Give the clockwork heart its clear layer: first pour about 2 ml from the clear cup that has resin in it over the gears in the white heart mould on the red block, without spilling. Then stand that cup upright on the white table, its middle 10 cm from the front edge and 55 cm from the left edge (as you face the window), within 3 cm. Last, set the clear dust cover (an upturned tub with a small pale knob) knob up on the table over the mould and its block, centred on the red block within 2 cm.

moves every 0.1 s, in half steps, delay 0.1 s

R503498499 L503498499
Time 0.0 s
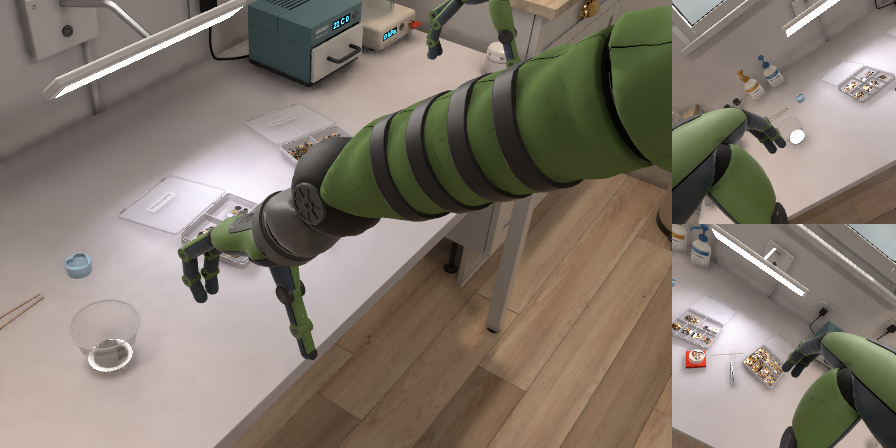C539 R561632510500600500420500559118t515472641i523610644m506610644e665537467 L489643388500600500580500441118t515527641i523390644m506390644e571535322

L500498500
L492500502502498501500
L478502505505494503500
L460508510509488504500
L441512514514484507500e465520520
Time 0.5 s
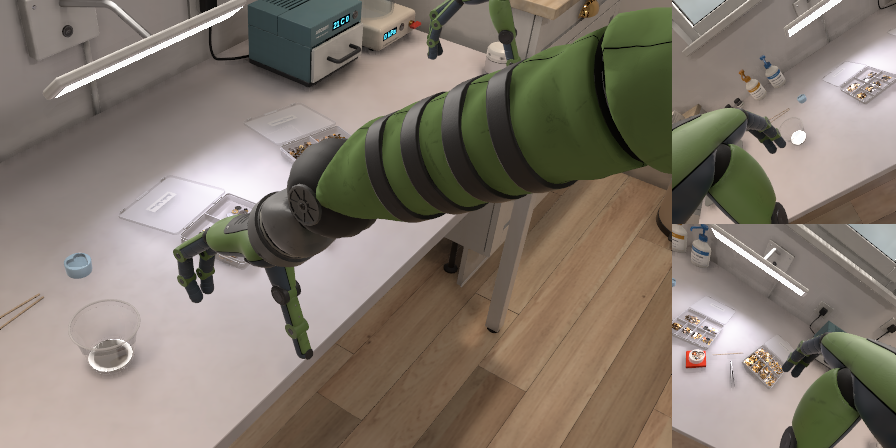C539 R561632510500600500420500559118t515472641i523610644m506610644e665537467 L487644388499600501581501442118t515527641i523390644m506390644e571536323

L423518519519480508500e453530524
L406522523525476509500e442538527
R501498498 L395528529530474510500e433548533
L385534530537474510500
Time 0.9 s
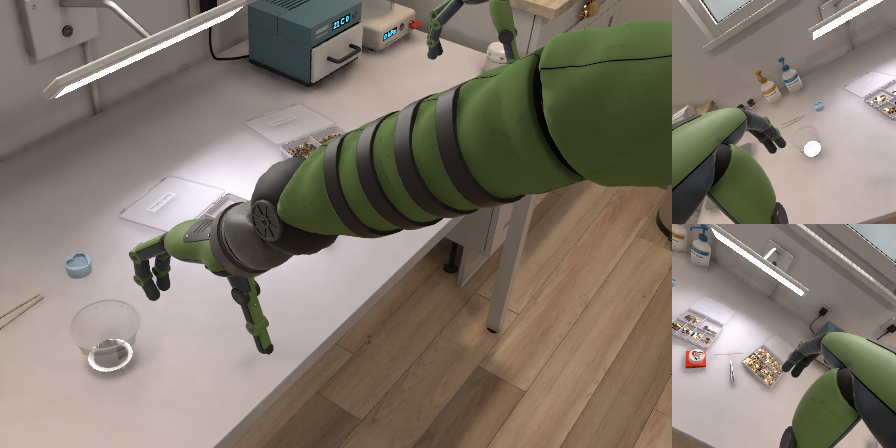C539 R561632510500600500420500559118t515472641i523610644m506610644e665537467 L472647392494599513588511453118t515527641i523390644m506390644e562541327

L380540534542474508500
L378548533548476507500e417578536
L381554532551476502500e413588534
L390560529555480500500e414598530
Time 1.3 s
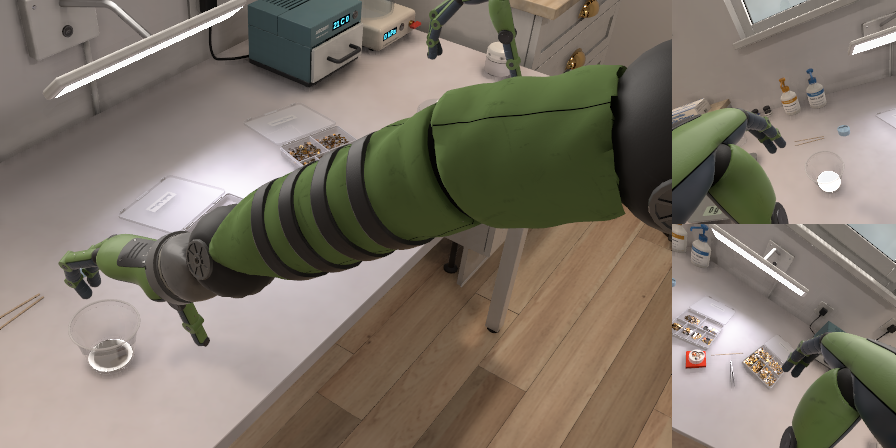C539 R561632510500600500420500559118t515472641i523610644m506610644e665537467 L455653398488594531592522467118t515528641i523390644m506390644e553549330

L402566527558484495500e414608523
L415572524560488492500e417616518
L430576519562492485500e420622510
L446580513561496483500e427624505
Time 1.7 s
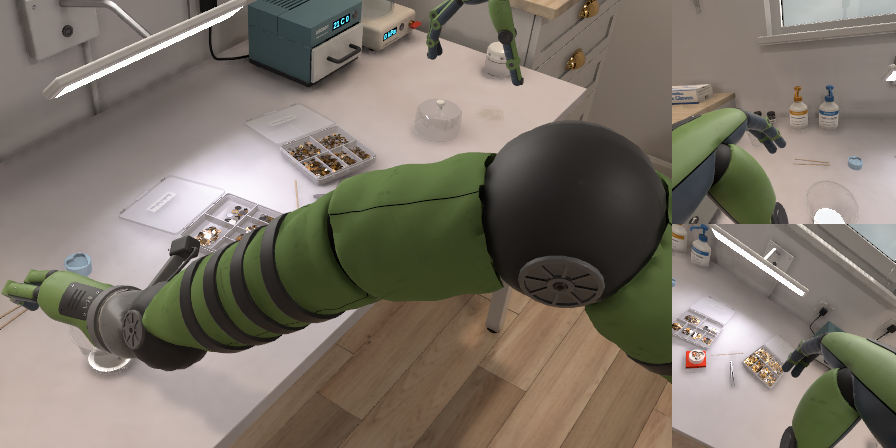C539 R561632510500600500420500559118t515472641i523610644m506610644e665537467 L440663403487582556595527483118t515528641i523390644m506390644e539564333

L461580505560500477500e435626498
L475580498555502474500e443624492
L488578492552504472500e453618488
L499574487545504472500
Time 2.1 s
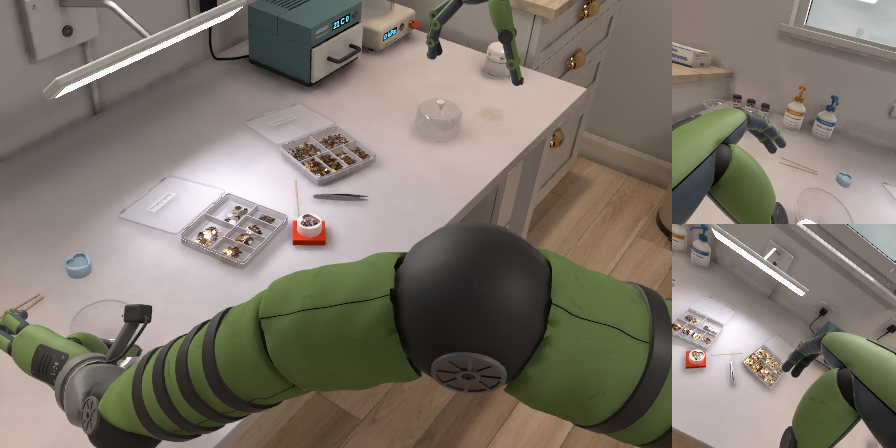C539 R561632510500600500420500559118t515472641i523610644m506610644e665537467 L433674406495561579598519491118t515528641i523390644m506390644e529583333

L505568484540506471500
L510558485534506474500
L513548484529506478500
L513538487522504481500
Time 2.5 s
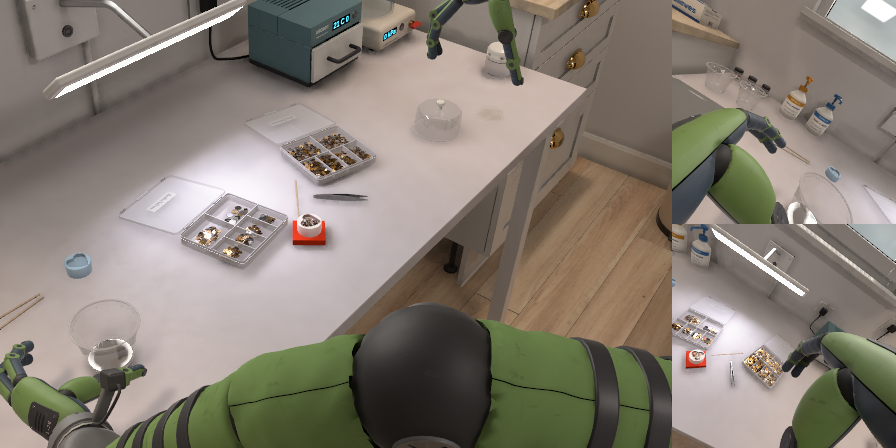C539 R561632510500600500420500559118t515472641i523610644m506610644e665537467 L434684404506543590599507490118t515528641i523390644m506390644e524599331

L512528489516504487500
hold
L505506496505502496500
hold
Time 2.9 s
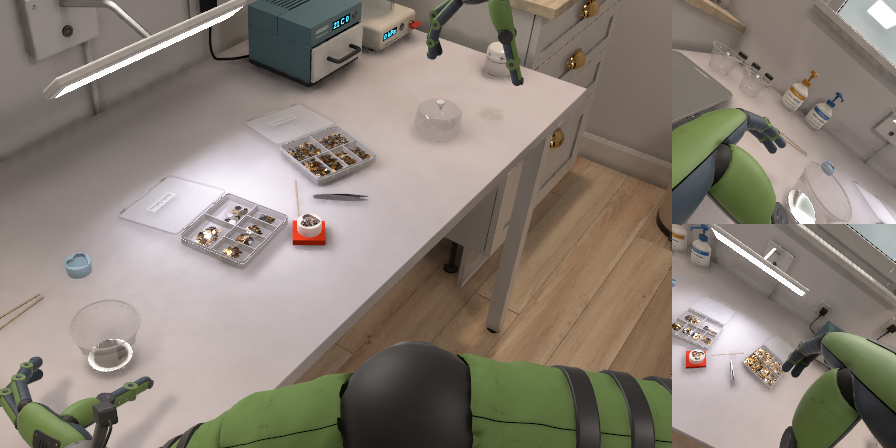C539 R561632510500600500420500559118t515472641i523610644m506610644e665537467 L436688403511535593599500489118t515528641i523390644m506390644e522606329

hold
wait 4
L504494501
hold
hold
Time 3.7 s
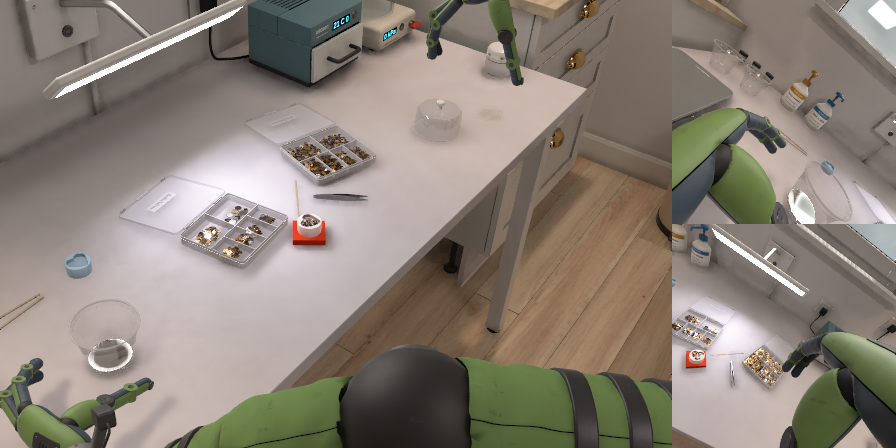C539 R561632510500600500420500559118t515472641i523610644m506610644e665537467 L436688403511534593599500488118t515528641i523390644m506390644e522607329

hold
hold
L502506518t500496502i500505500m500505500
L504514538
L505524565i500505500m500505500
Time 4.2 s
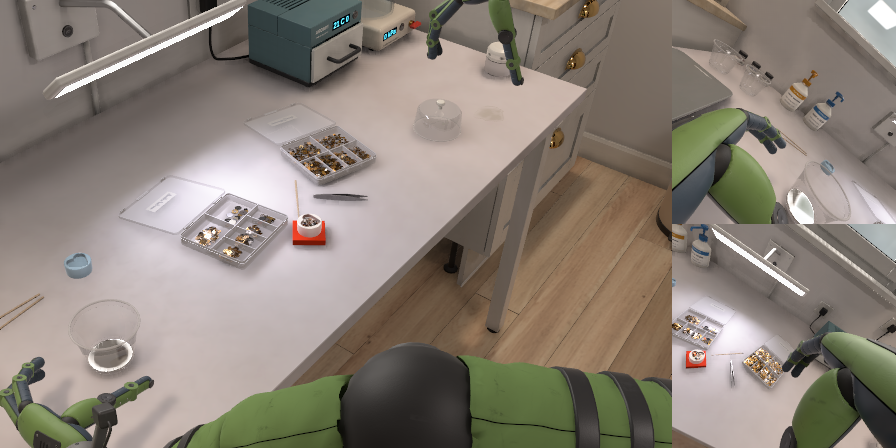C539 R561632510500600500420500559118t515472641i523610644m506610644e665537467 L436688404511534593599500488118t515525642i523393644m506392644e522607329

L505528580t500496501i500501500m500501500
L506526585t500499500i500501500m500501500
L509520582
L509512570
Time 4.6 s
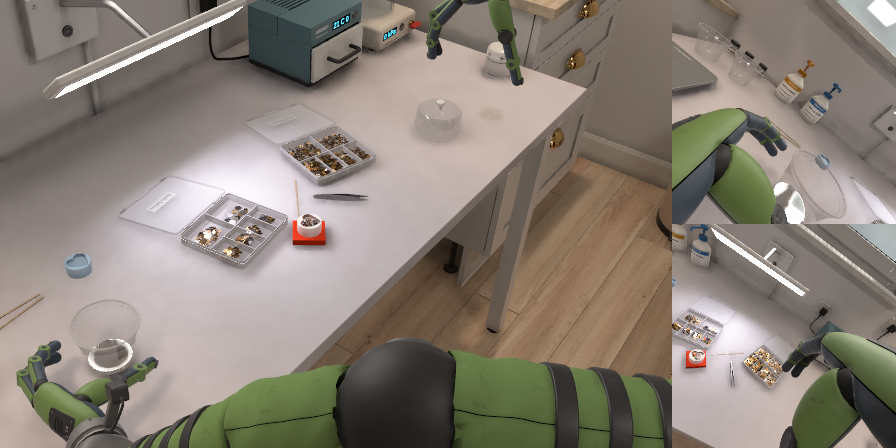C539 R561632510500600500420500559118t515472641i523610644m506610644e665537467 L437693416511534593599500488111t515521643i523395644m506395644e522612335

L510506559499498502500
L507502538
L504498519
hold
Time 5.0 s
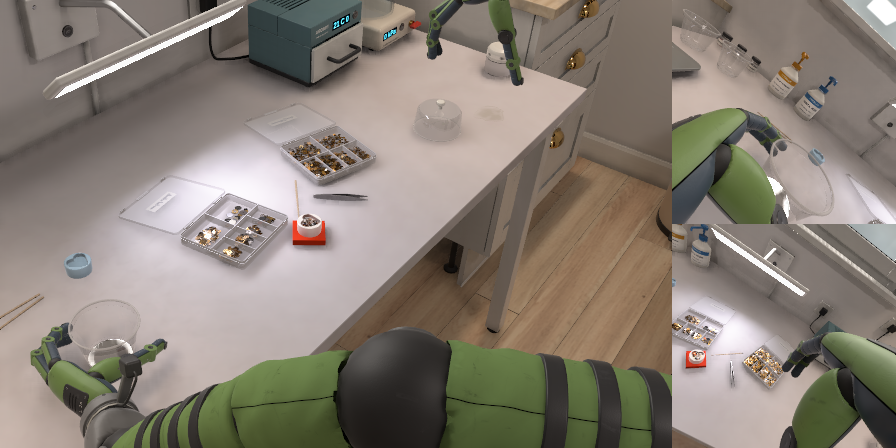C539 R561632510500600500420500559118t515472641i523610644m506610644e665537467 L437694424510534593599500489112t515522642i523395644m506395644e522615340

hold
hold
hold
Lt500494500i500505500m500505500
hold
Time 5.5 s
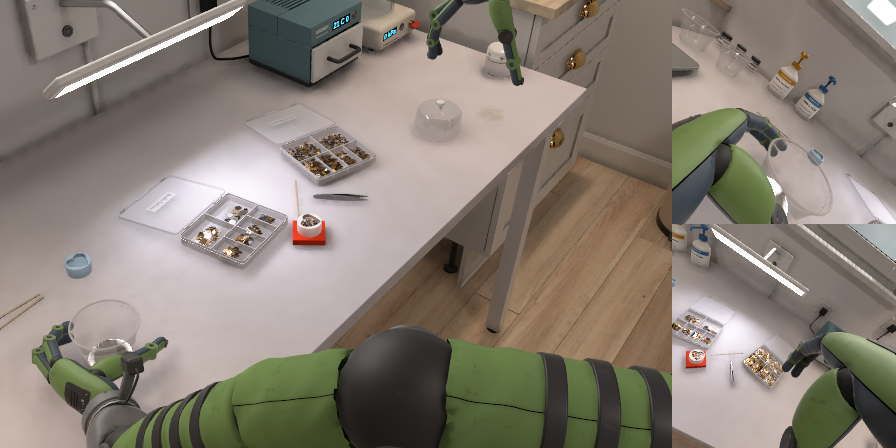C539 R561632510500600500420500559118t515472641i523610644m506610644e665537467 L437694425510535593599500489112t515522642i523396644m506395644e522615341

Lt500494500i500505500m500505500
Lt499497503i500505500m500505500
Lt500493500i500505500m500505500
Li500505500m500505500
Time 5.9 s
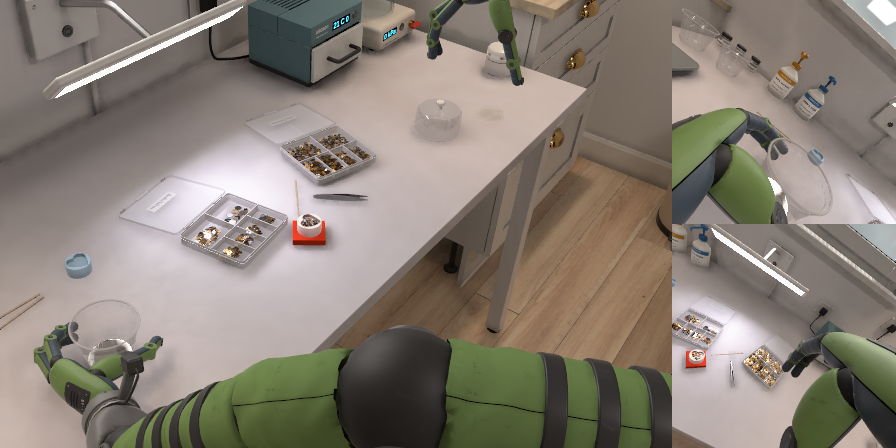C539 R561632510500600500420500559118t515472641i523610644m506610644e665537467 L437694425510535593599500489098t515516645i523403644m506403644e522615341

Lt500495498i500505500m500505500
Li500505500m500505500
Li500505500m500505500
Li500505500m500505500
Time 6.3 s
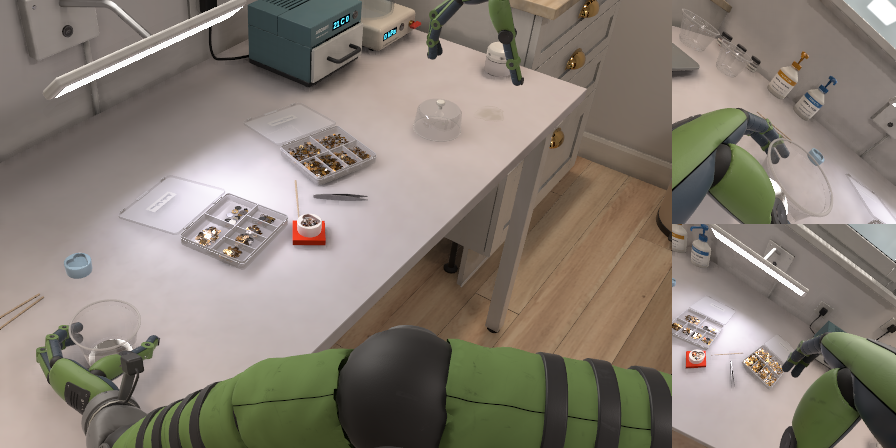C539 R561632510500600500420500559118t515472641i523610644m506610644e665537467 L437694425510535593599500489089t515513646i523409644m506409644e522615341

Lt500498499i500505500m500505500
Li500501500m501500500
Lt500495503i500504500m500501500
Lt501491503i500505500m500501500
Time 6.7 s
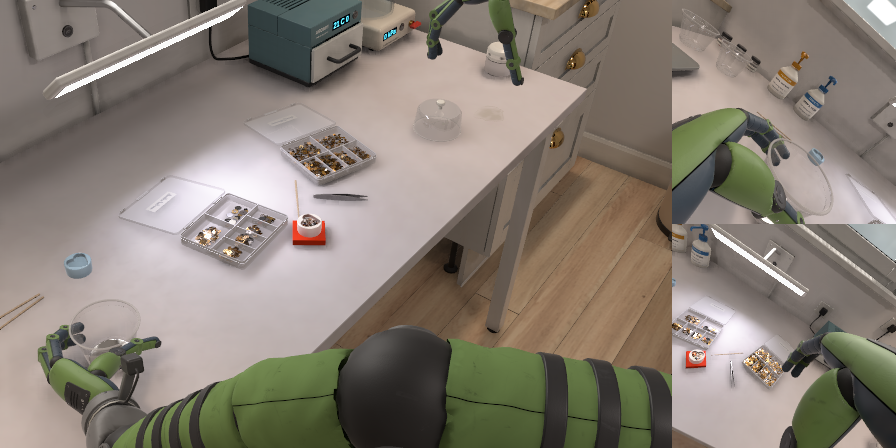C539 R561632510500600500420500559118t515472641i523610644m506610644e665537467 L437694425510535593599500489087t515513643i523410644m506411644e522615341

Lt501491503i500507500m500503500
hold
Lt500494501i499508499m500504499
hold
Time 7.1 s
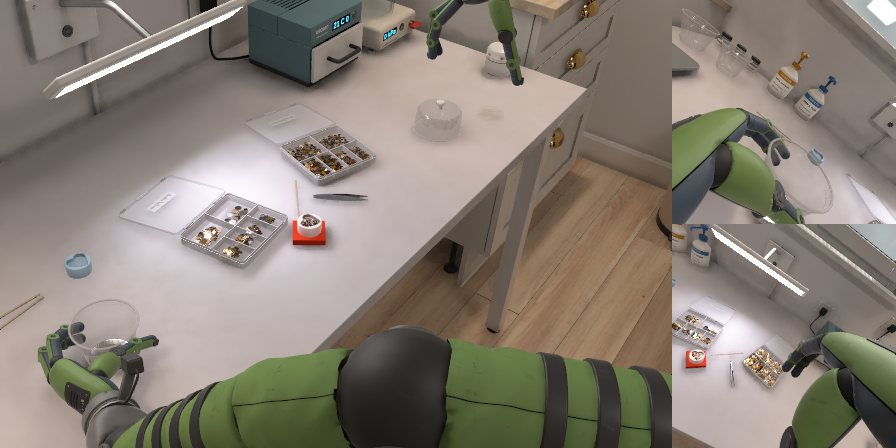C539 R561632510500600500420500559118t515472641i523610644m506610644e665537467 L437694425510535593599500489083t515508645i523410644m506411644e522615341

Li499507500
hold
hold
L502476501
